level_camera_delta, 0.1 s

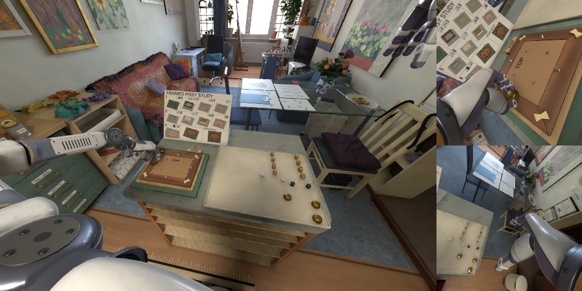R 373 56 339, 0 100 0, 42 0 91, 96, tips 15 -12 123, 21 106 124, 4 106 125, -13 107 122, -28 104 102. L -329 542 503, 0 100 0, -71 0 -70, 19, tips 19 -30 124, 24 -63 126, 6 -64 126, -10 -43 56, -22 -42 51. Base. Head 25 41. Camera 599, 0 66 75, 100 0 0

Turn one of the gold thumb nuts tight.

R500500500 L499500500500500500516t498509500i499490499m500491500r500501503l500501502 B500500500
